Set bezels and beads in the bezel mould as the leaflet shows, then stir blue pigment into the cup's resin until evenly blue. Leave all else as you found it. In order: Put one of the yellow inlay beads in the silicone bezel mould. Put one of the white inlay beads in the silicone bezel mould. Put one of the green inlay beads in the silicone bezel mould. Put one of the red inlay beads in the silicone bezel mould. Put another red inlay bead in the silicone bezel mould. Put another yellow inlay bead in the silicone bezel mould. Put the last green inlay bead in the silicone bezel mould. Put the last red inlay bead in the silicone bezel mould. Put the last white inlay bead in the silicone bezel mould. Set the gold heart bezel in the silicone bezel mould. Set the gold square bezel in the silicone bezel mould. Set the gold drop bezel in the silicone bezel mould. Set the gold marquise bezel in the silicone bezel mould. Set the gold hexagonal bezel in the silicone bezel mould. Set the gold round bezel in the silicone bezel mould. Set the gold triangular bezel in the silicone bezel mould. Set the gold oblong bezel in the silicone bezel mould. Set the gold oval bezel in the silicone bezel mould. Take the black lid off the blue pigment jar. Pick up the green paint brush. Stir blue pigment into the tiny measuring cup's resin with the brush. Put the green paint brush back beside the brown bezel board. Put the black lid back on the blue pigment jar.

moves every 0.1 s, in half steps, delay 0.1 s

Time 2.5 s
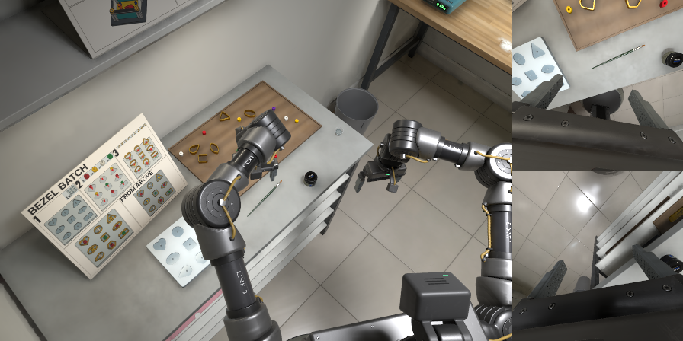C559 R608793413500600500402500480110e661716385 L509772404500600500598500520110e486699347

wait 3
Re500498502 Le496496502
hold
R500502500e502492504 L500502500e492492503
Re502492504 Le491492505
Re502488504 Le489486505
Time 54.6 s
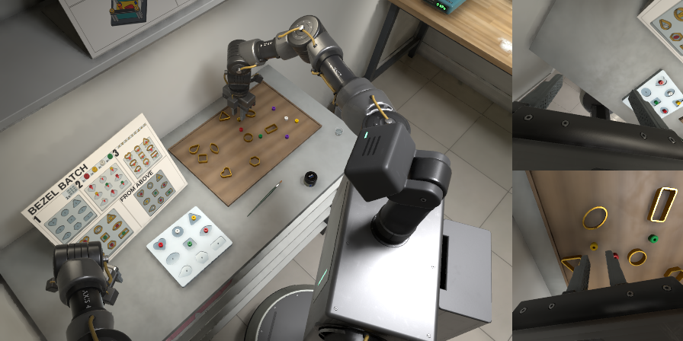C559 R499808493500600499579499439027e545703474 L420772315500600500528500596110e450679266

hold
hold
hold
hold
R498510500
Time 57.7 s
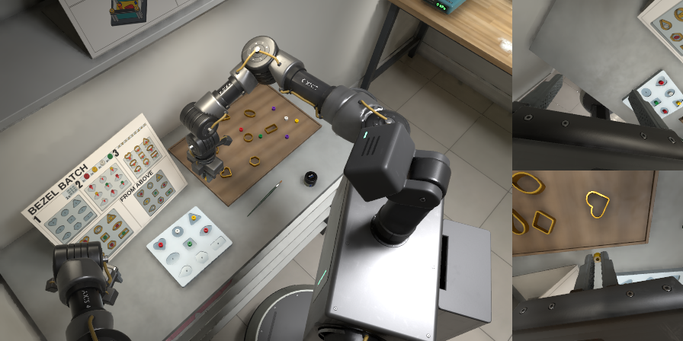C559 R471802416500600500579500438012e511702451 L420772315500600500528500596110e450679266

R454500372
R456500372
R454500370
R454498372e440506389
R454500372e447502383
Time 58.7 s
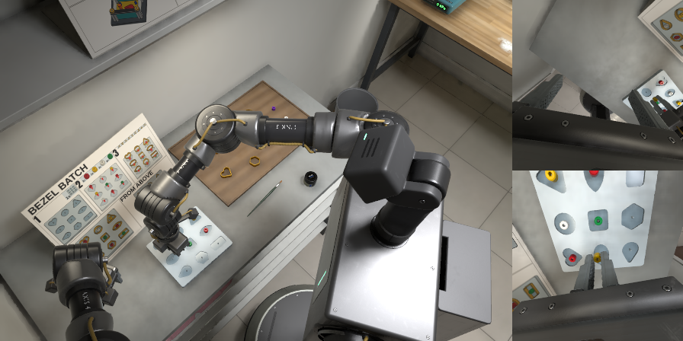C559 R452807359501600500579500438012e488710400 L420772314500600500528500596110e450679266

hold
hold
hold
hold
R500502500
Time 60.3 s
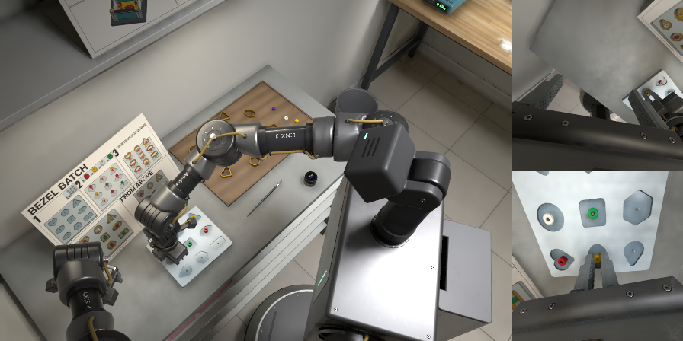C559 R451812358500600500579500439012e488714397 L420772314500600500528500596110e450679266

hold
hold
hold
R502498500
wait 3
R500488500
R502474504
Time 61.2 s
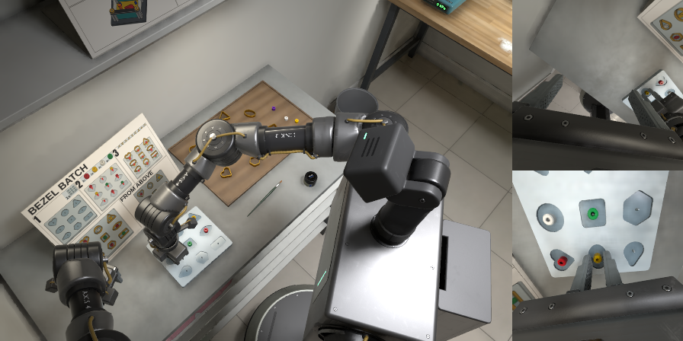C559 R451812358500600500579500439019e488714398 L420772314500600500528500596110e450679266

R513452524
R529440548500500500508
R547454582e518462607
R563478606e533476622
R573498621e546486630
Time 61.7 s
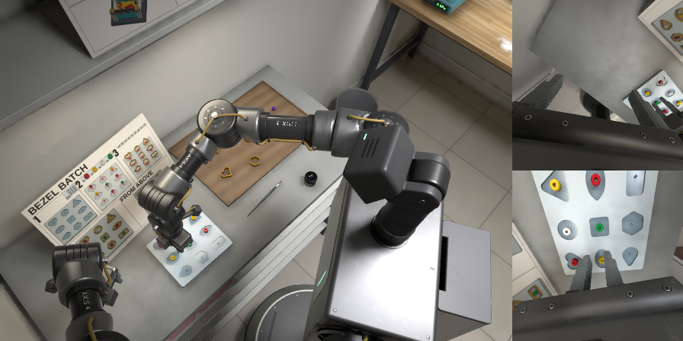C559 R457802369499600500579501438027e491706417 L420772314500600500528500596110e450679266

R573500623
R571500621
R571500619
R571500619
R573500621
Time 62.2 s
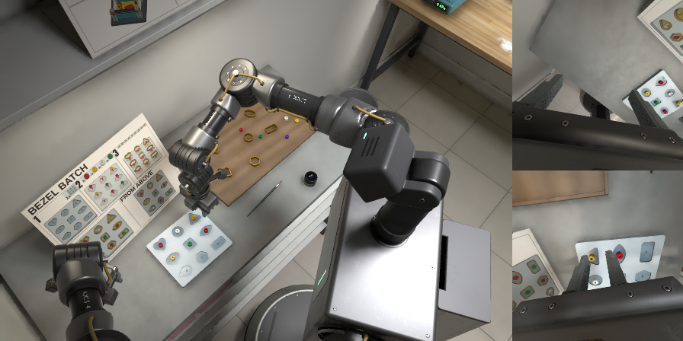C559 R474802399499600500579500439027e507705446 L420772314500600500528500596110e450679266

R573500621e590482595
R573500621
R571500621
R571500619
R571500619
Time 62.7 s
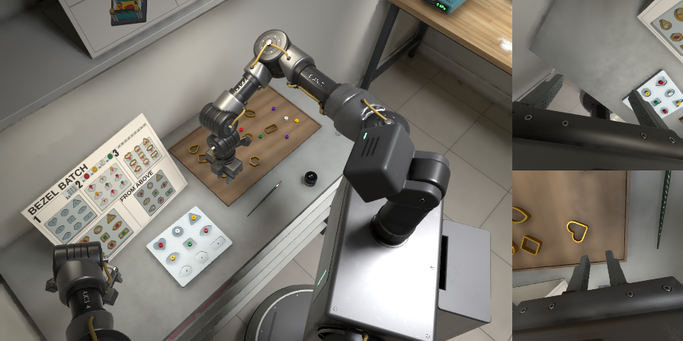C559 R491802428500600500579500439027e531702468 L420772314500600500528500596110e450679266

R573500621e611486555
R573500623e610480546
R571500621
R571502619
R568506614
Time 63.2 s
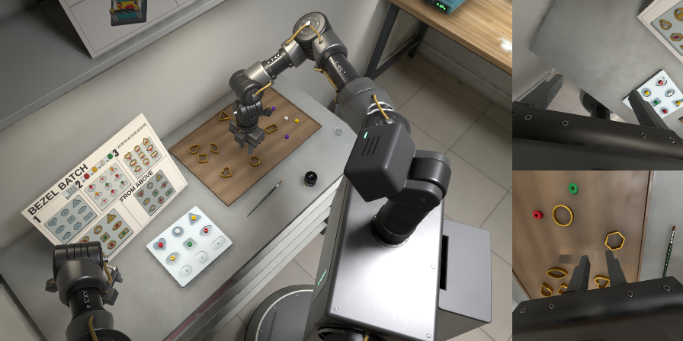C559 R508802457500600500579500439027e557698479 L420772315500600500528500596110e450679266

R556528593
R537546565
R519540532
hold
hold
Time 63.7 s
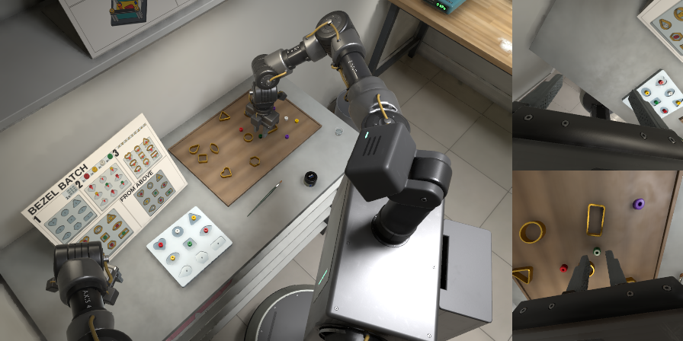C559 R518809475500600499579500439027e566701480 L420772315500600500528500596110e450679266

hold
hold
hold
R500510500
R500518498
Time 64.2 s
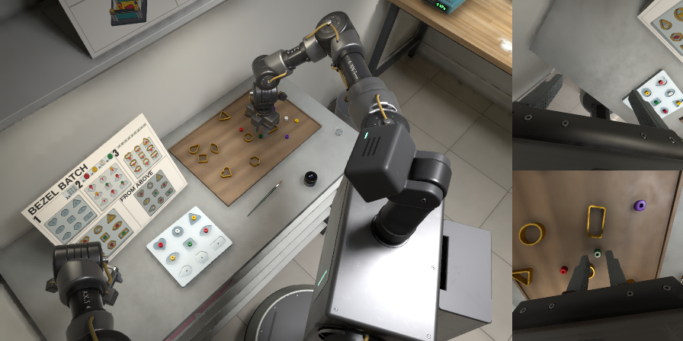C559 R518809474500600500579500438027e566701480 L420772314500600500528500596110e450679266

R500522498
R498518498
R500510500
hold
R500500500
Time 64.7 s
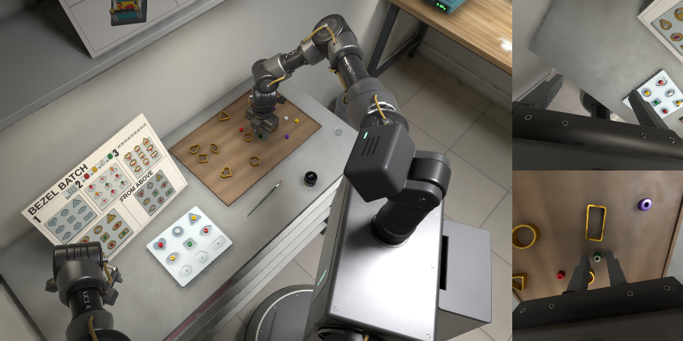C559 R518813474500600500579500439027e564703480 L420772314500600500528500596110e450679266

R500500500500500500483
hold
hold
R500502498
hold
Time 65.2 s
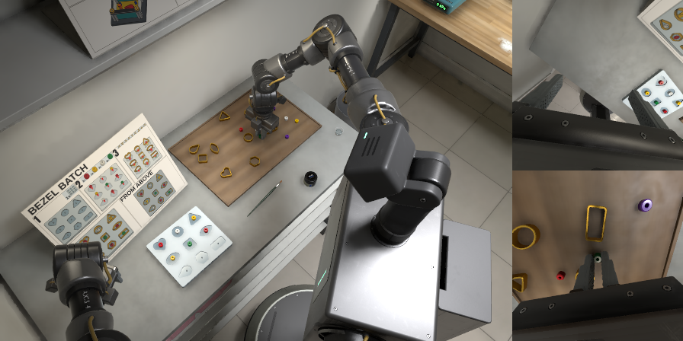C559 R518813474500600500579500438013e564703480 L420772314500600500528500596110e450679266

R500502498500500500497
R500502500500500500497
R500500500500500500497
R500500500500500500497
R500502500500500500497
R500502500500500500497
R500500500500500500497
R500490500500500500497
R498474496500500500497
R494450481e506470505
R486436460e498470502
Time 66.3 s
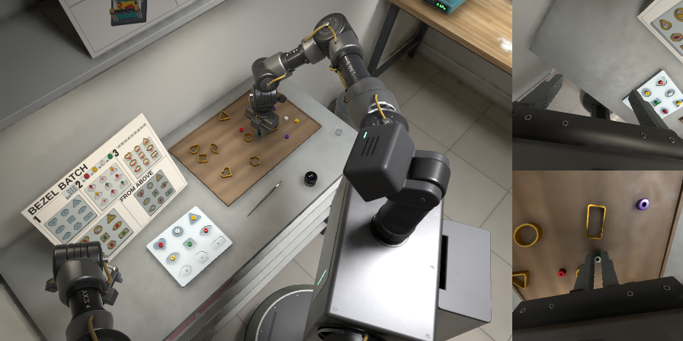C559 R518809473500600500579500438013e565700480 L420772315500600500528500596110e450679266

R476446425e476482497
R467472398e447496490
R461496381500500498497
R457498378498500500497
R459502377
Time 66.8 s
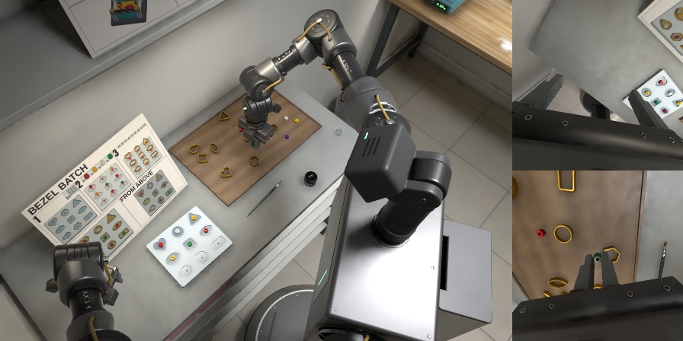C559 R510802450500600500579500438013e553699477 L420772314500600500528500596110e450679266

R461500377
R461500377e391510452
R457498377e388508443
R457500377
R459500377
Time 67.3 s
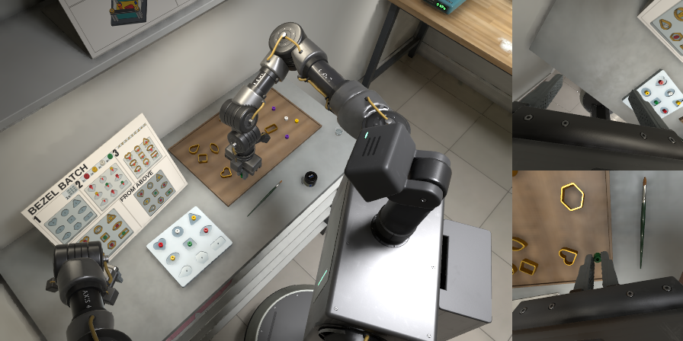C559 R501802420500600500579500438013e528702466 L420772314500600500528500596110e450679266

R459500377
R461500379
R459500377
R459500377e411508393
R459502379
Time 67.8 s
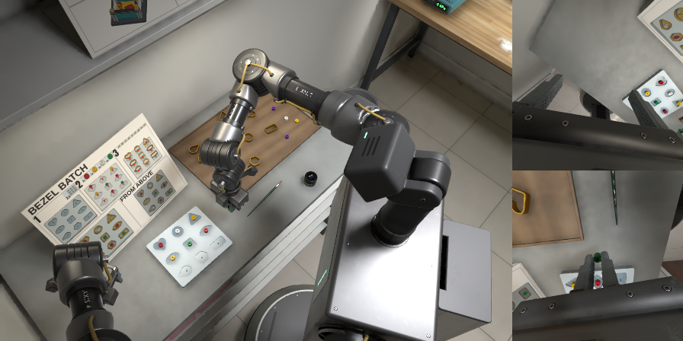C559 R491802390500600500579500438013e505707443 L420772315500600500528500596110e450679266

R461510385
R470530410
R482546444
R493538477500500500497
R499518494
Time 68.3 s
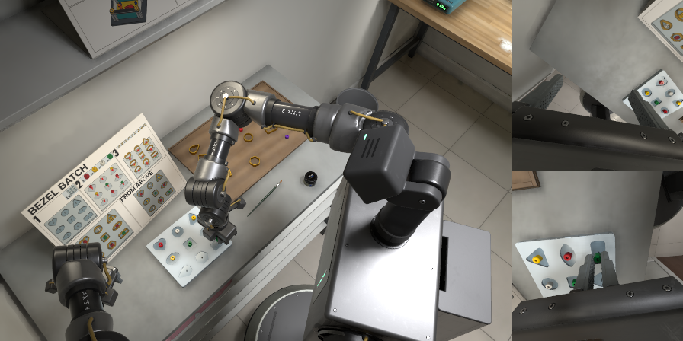C559 R485809371500600500579500438013e496713425 L420772314500600500528500596110e450679266

hold
hold
hold
hold
hold
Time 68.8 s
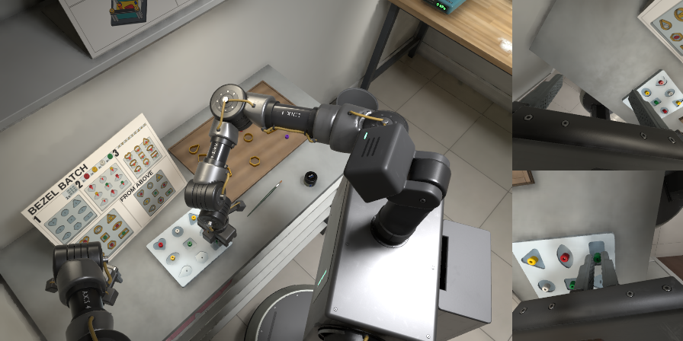C559 R485809371500600500579500438013e496714425 L420772314500600500528500596110e450679266

hold
R500502500
R500504500
R500510498
R500512500
R500514500
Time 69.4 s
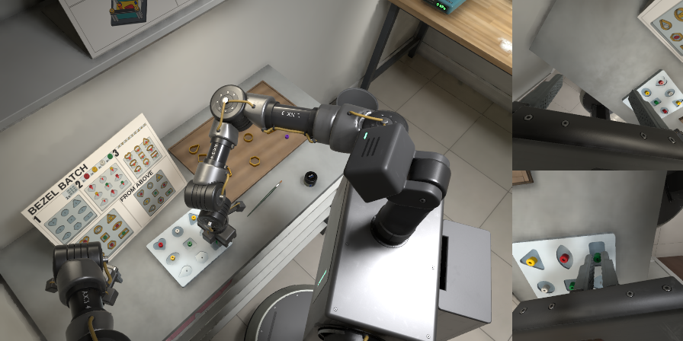C559 R485811371500600500579500438013e496715424 L420772314500600500528500596110e450679266

R500512500
hold
hold
R500502500500500500507
hold
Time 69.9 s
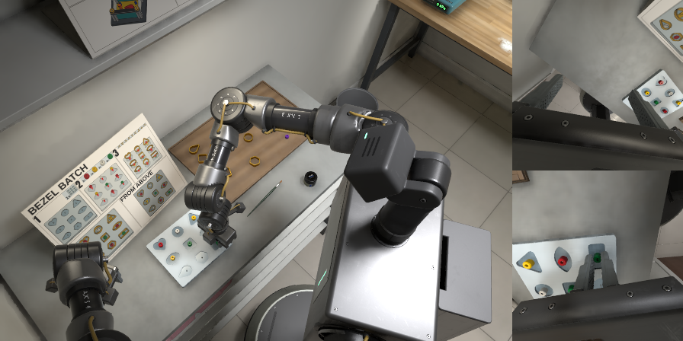C559 R485812371500600500579500438013e496716424 L420772314500600500528500596110e450679266

hold
hold
hold
hold
R500488500
R502474504
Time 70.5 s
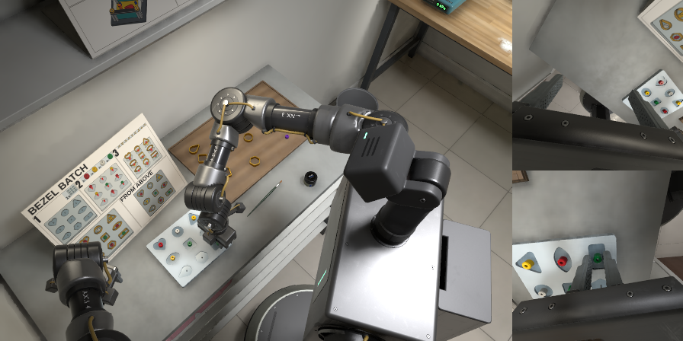C559 R485812371500600500579500438020e496716424 L420772314500600500528500596110e450679266

R504452523500496502500
R507440547500492500507
R513452584500486500500e530450574
R518478611500482500500e550464592
R522496629500480500500e567476602
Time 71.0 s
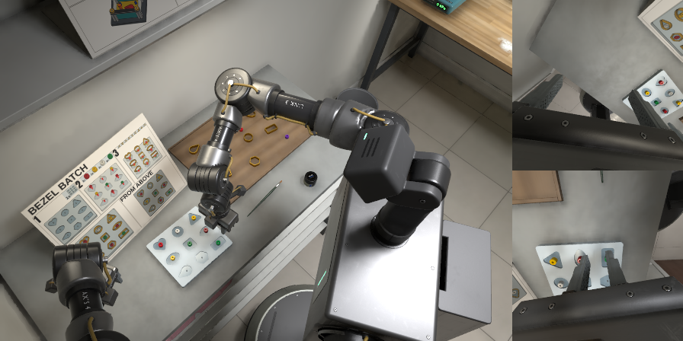C559 R487802385500600500584500445027e501706438 L420772314500600500528500596110e450679266

R520500631500478500500e577484601
R520502629500478500500e580480593
R520500627500480500500
R520498627500480500500
R520498629500480500500
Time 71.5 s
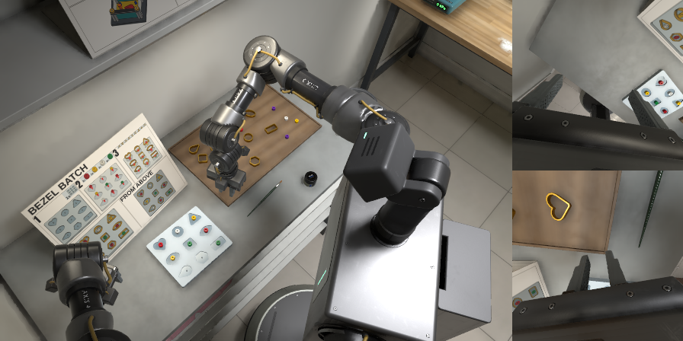C559 R491802416500600500592500461027e521702460 L420772314500600500528500596110e450679266

R522500631500478500500
R522502631500478500500
R520500631502478500500e576482543
R520500629502478500500e565478533
R518498627500478500500
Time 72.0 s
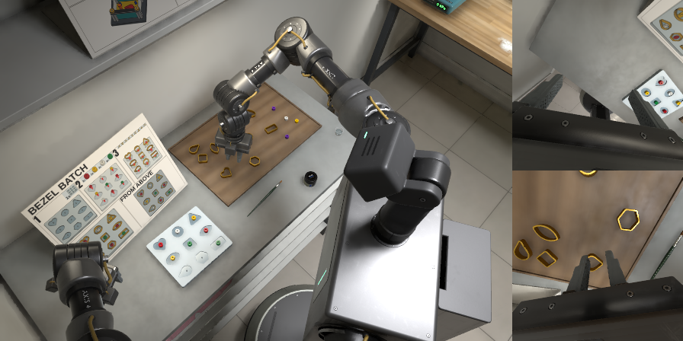C559 R496802448500600500598500478027e540698473 L420771315500600500528500596110e450679266

R520500627500480500500
R520502629502480500500
R520508625502480500500
R515528596502484500500
R511544562500490500500
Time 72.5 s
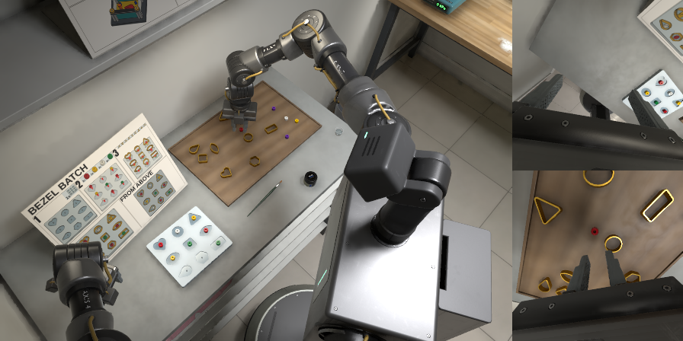C559 R500804478500600500600500494027e549698476 L420772315500600500528500596110e450679266

R505538529500494500500
hold
R498502500
hold
hold
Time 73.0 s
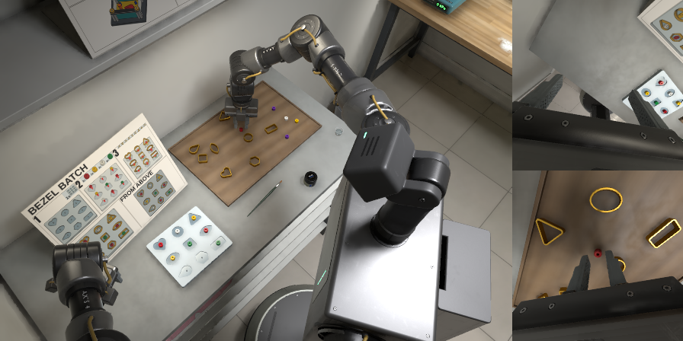C559 R501809481500600500600500497027e548700476 L420772314500600500528500596110e450679266

hold
R500510500
R502518500
R502522498
R500518498502500500484
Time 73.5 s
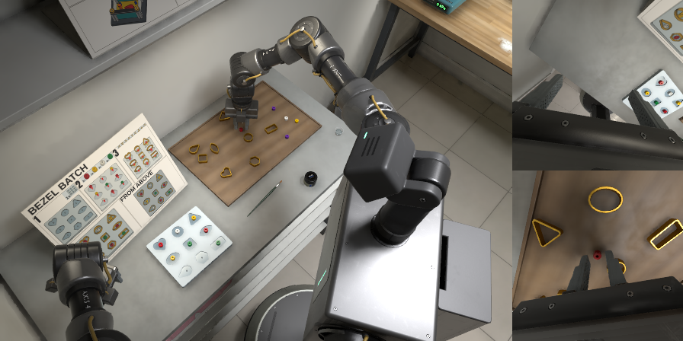C559 R501811481500600500600500496027e548702475 L420772314500600500528500596110e450679266

R498512498
hold
R500500500
hold
R500500500500500500497
R500500500500500500497
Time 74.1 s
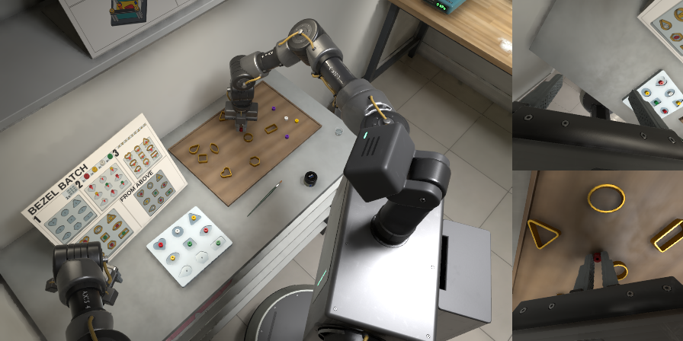C559 R501813481500600500600500497013e547703475 L420772314500600500528500596110e450679266

R500500500500500500497
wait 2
R500488500
R500474496e506480505
R494448479e509466507
R491436455e507462507
R481448419e494472499
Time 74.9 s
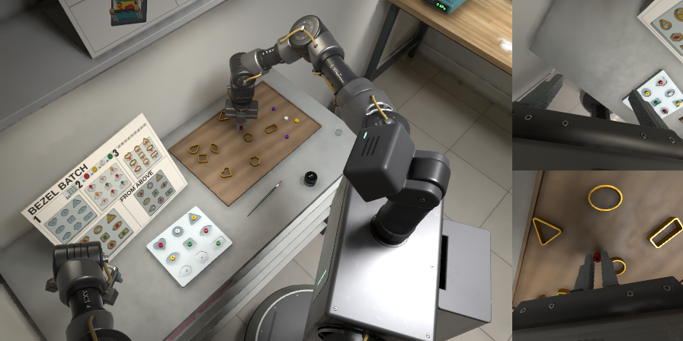C559 R500807479500600500600500496013e549698476 L420772315500600500528500596110e450679266

R476474391498500500500e473488491
R470494372e454502483
R468500370e440506475
R468500370e431510468
R470498372500500500500e426510462
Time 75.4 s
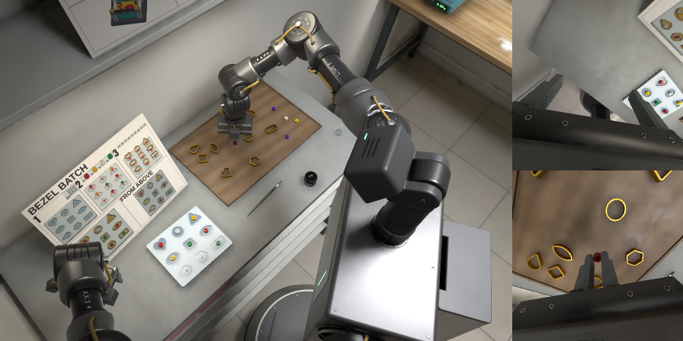C559 R494802452500600500600500497013e538697472 L420772314500600500528500596110e450679266

R471502368e421512455
R470500370
R470500372
R470500372
R470500372e414514422
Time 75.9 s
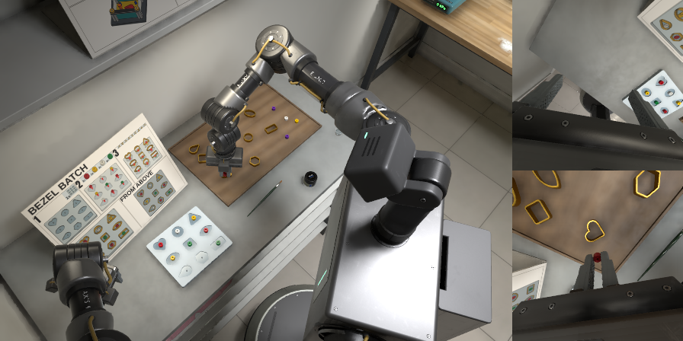C559 R487802421500600500600500496013e518701458 L420772314500600500528500596110e450679266

R470498370e415510414
R470498370e418510406
R470500370e425514401
R468500370e431516396
R470500372e438514390
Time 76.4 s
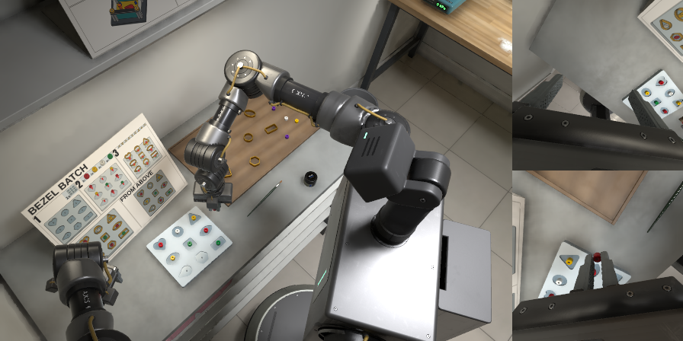C559 R480802389500600500600500496013e499704435 L420772314500600500528500596110e450679266

R470502372e444514385
R471508378e454518386
R478530405e470530406
R487548438
R493540473
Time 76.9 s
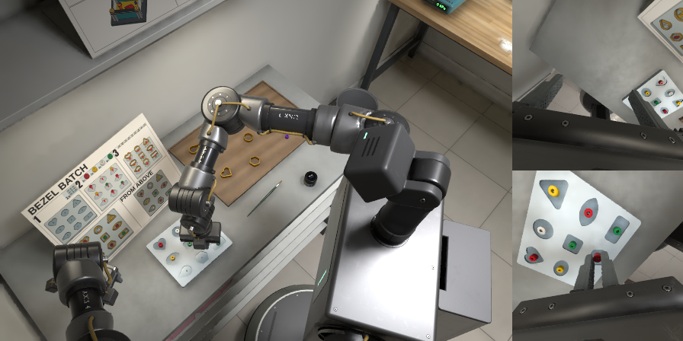C559 R473805361500600500600500496013e490709411 L420772314500600500528500596110e450679266

hold
hold
hold
hold
R500502500
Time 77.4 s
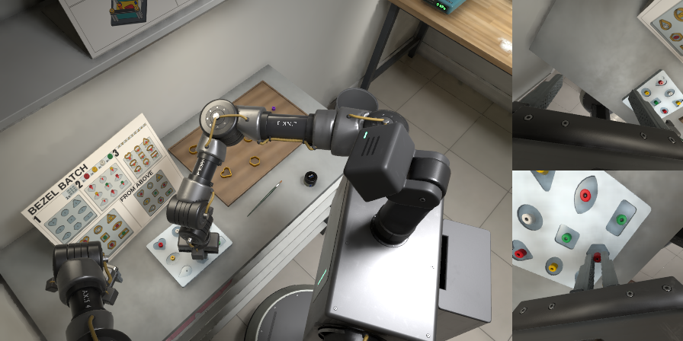C559 R473809359500600500600500497012e490711410 L420772315500600500528500596110e450679266

R502506500
R502510500
R502512500
R500512500
R500512500
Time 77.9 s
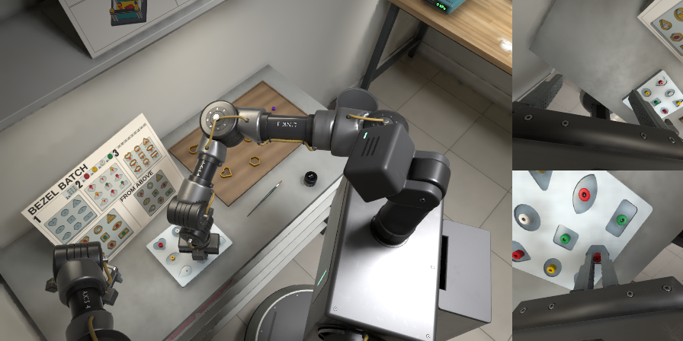C559 R473811359500600500600500496012e490713410 L420772314500600500528500596110e450679266

R500508500
hold
hold
R500502502500500500506
hold
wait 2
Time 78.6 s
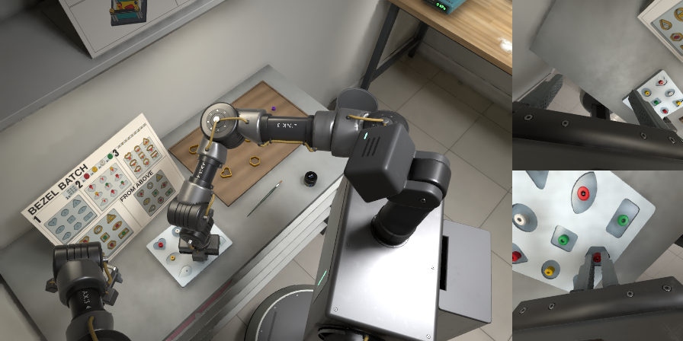C559 R473812359500600500600500496013e490713410 L420772314500600500528500596110e450679266

hold
hold
hold
hold
R502488498
R504472502
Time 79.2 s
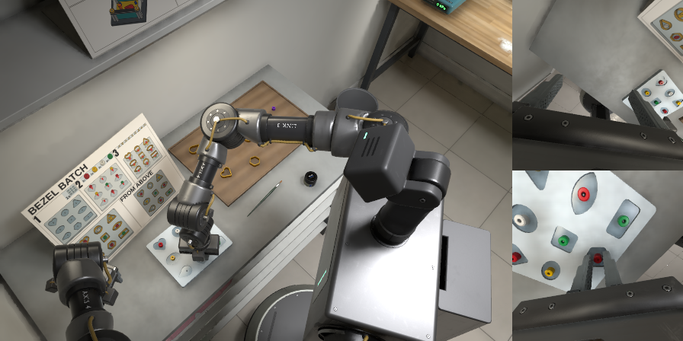C559 R473812359500600500600500496019e490713410 L420772314500600500528500596110e450679266

R512450521
R523440545500500500508
R539454579
R553478603e539476603
R561496620e552484612
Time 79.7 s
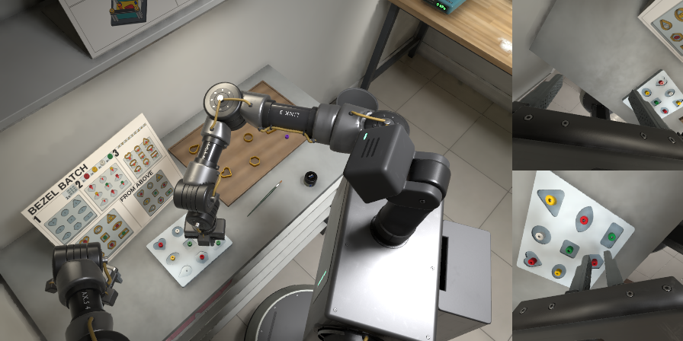C559 R480802373499600500600501496027e494706425 L420772314500600500528500596110e450679266

R563500620
R563502618
R561500618500500498500
R561500618
R561500620e598486597
